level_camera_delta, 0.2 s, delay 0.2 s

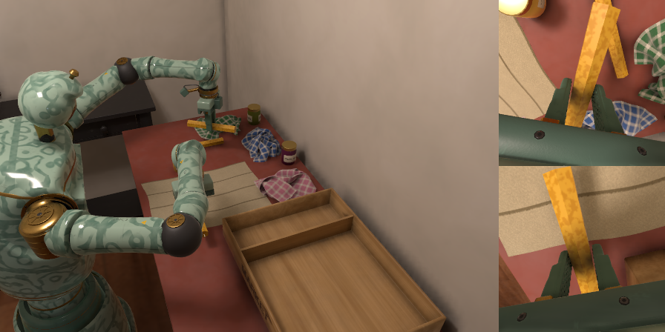R -165 843 893, 1 100 -2, 94 0 34, 28. L -144 771 1280, 1 100 -1, 26 0 97, 28. Base. Camera 906, 0 60 80, 100 1 0

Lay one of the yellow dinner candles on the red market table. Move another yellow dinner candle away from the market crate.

R479507554501499500496 L492496499501529500496 B500500500
